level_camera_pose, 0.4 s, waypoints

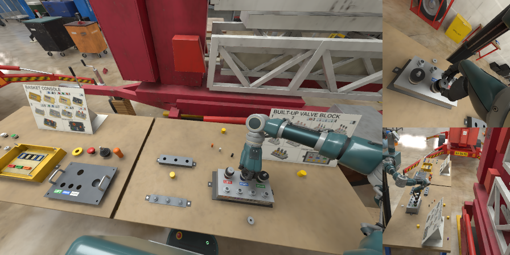R 248 547 220, 2 100 -1, -22 -1 -98, 20, tips 13 28 124, 23 64 125, 6 62 124, -9 40 62, -21 39 55. Base. Camera 697, 0 76 65, 100 0 0
R562637305502600499478499402020t500500500i500500500m500500500r500500500l500500500 B500500500

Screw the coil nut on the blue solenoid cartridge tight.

R562637305500600498411499454004t504513497i499494498m500495498r500501496l500501497
